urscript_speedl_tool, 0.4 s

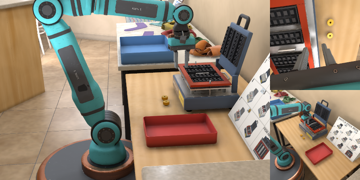R 189 469 1550, 0 100 -1, -98 0 -18, 36. Camera 639, -1 35 94, 100 3 0

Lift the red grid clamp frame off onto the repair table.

speedl(in_tool([-0.014, -0.026, 0.022, 0.01, 0.01, 0.14]), a=5)
rq_move(172)
